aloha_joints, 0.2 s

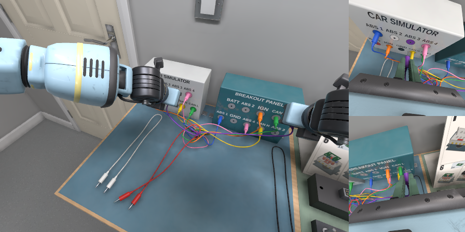R joints 122 66 -99 132 -133 86 91, 503 -331 175, 62 -26 -74, -38 -92 1, 11. L joints 131 16 -119 91 -120 43 74, 644 17 134, 62 -25 -75, -37 -93 0, 11. Torso joints 410. Base. Head 0 46. Camera 193 1 517, 70 0 -72, 0 -100 0
[2.281, 0.279, -2.079, 1.587, -2.094, 0.757, 1.288, 0.10, 2.131, 1.158, -1.729, 2.311, -2.319, 1.500, 1.595, 0.10, 0.410, 0.000, 0.000, 0.000, 0.000, 0.800]

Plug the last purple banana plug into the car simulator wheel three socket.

[2.277, 0.262, -2.079, 1.527, -2.051, 0.718, 1.215, 0.00, 2.041, 1.132, -1.807, 2.289, -2.459, 1.450, 1.689, 0.00, 0.408, 0.000, 0.000, 0.000, 0.000, 0.799]
